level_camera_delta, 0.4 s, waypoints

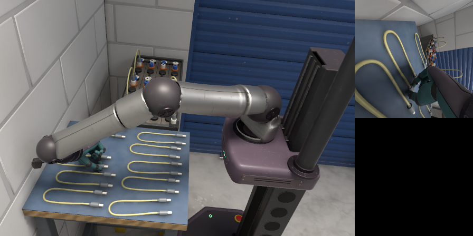R -204 777 709, 55 84 3, -5 0 100, 2, tips 15 35 124, 16 60 125, 6 44 72, -10 40 64, -21 39 57. Base. Camera 792, 5 61 79, 100 -9 0

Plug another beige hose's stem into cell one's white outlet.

R500500500500500500498t501506498i501495498m500500495r500500495l501500497
